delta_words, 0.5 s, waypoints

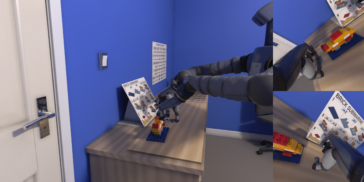R 163 315 1110, -1 100 0, -86 -1 50, 24, tips 16 20 106, 17 74 107, 6 43 75, -10 40 66, -21 39 59. L 144 313 859, 1 100 4, 92 0 -38, 16, tips 15 -24 107, 17 -66 109, 6 -45 63, -10 -43 56, -22 -42 51. Base. Camera 440, 0 18 98, 100 1 0

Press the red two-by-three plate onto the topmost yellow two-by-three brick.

R right 54 down 18 away 142 cw 25 tipright 1 close 1t500500500i500500500m500500500l500500499 L left 35 up 1 away 116 tipaway 2 ccw 5 tipright 1 close 15t500493495i502512494m500500501r500501500l501501501 B500500500
